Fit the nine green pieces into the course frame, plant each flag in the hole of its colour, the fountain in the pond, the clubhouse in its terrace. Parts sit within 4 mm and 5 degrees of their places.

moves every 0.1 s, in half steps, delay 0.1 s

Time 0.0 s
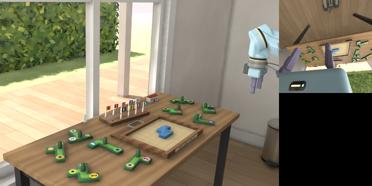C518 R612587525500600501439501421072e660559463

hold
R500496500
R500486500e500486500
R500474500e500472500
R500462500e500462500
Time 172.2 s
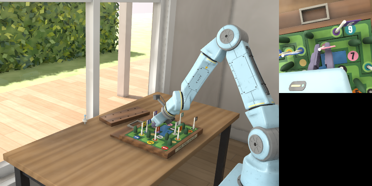C518 R526649582452576545559490580013e592541546

R502500504
R502500506
R506498504
R516486491
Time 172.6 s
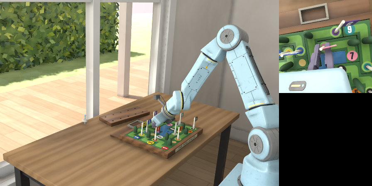C518 R527649583452576545559490580013e592541547

R527470476
R537446460
R536430452
R489436465497500499500
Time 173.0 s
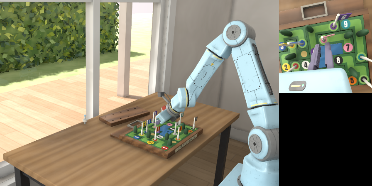C518 R532642578452576545559490580013e598535540

R437450486495502498516e465480443
R410474504e444502476
R415496515496500500500e434516493
R420506521e427522492
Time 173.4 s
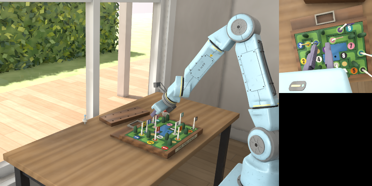C518 R523631574453577544560491580028e593529527

R436506519498500501500e435518486
R448506516498500501500e440516482
R454508515e437518475
R452506514498500501500e430520463
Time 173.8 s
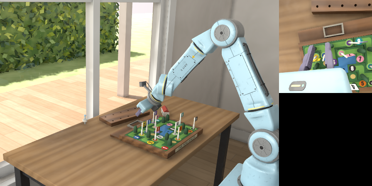C518 R509633578453578541560494580029e578534525

R446508517e419528454
R435506521498502501500e408540453
R426508521
R422510527497500499500
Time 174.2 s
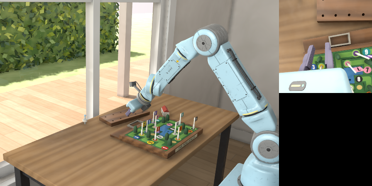C518 R496635582453579540560495580029e561540516

R408514533497500499500
R395516534497502499500
R387518536496502500500
R393516535
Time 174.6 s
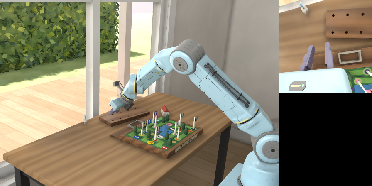C518 R477637588454580538561496579029e541556510

R409514531498500501500
R418512527496500502500
R427512527
R441510525
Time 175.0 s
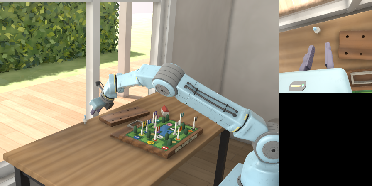C518 R455640595455582536561498579029e529578515

R461504517
R486502508
hold
R501500502498500501500
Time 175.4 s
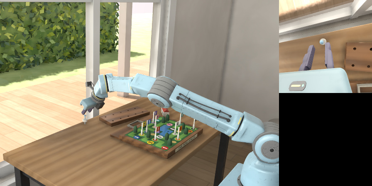C518 R447642598455582536561499579029e527589521

hold
hold
R495522504
R491546508
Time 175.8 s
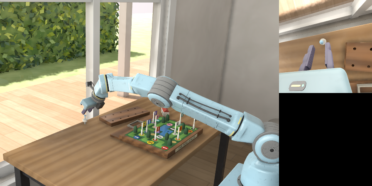C518 R447642598454582535561500579029e527590522

R489556509
R490544507
R492524501
R497508497500500500470
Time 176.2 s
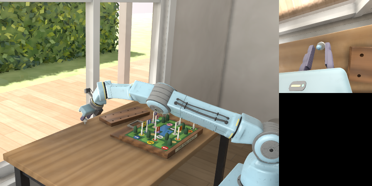C518 R445652600455582535561500579029e526598525

hold
hold
hold
hold
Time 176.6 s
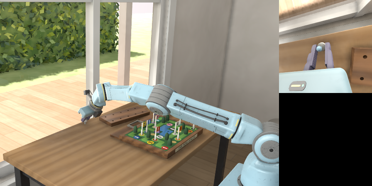C518 R444653599454582535561500579020e526598525

hold
R502496499
R512480497500494500500
R527464493500486500500
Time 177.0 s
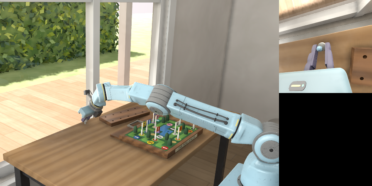C518 R444653599455582535561500579020e526598525

R549462488500478500500
R565474483500470500500
R576478480500464500500
R588478477500458500500
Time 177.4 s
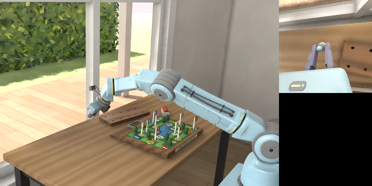C518 R454646597449581528548499588020e531580523

R598474471499452498500
R602472469497450499500
R607472469497448499500
R609472471500448500500
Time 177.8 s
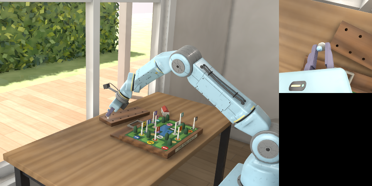C518 R474641590443582510515499599020e548559530

R609472471500448500500
R609472471497448499500
R611472470497446499500
R611472470499446498500
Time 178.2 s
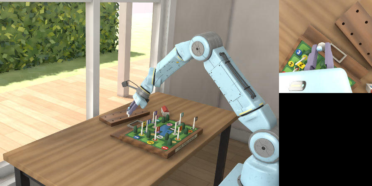C518 R498635583444582487476498597020e566546536

R611476470499448498500
R613488469499448498500
R610504472499450498500
R596536476499456498500
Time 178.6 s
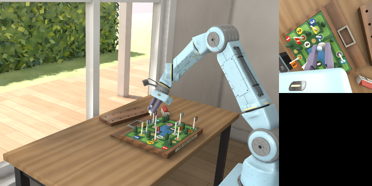C518 R522630576453582467440498580020e581539537

R578564479499464498500
R547572488499478498500
R521560498499490498500
R506536499
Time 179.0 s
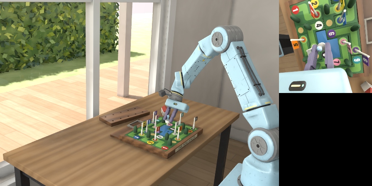C518 R538641571464582456421499562020e585541543

hold
hold
hold
R499502503
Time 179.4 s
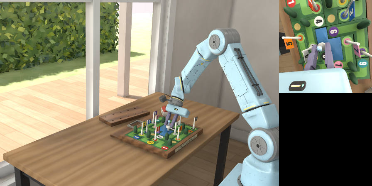C518 R539645571465582455420499560020e584543545

R499506503
R500508500
R500508500
R500508500
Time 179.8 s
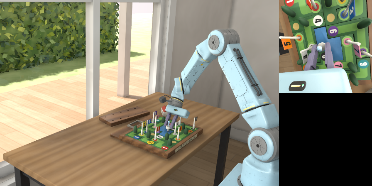C518 R539646571465582455420499561020e583544546

R500510500
hold
hold
hold
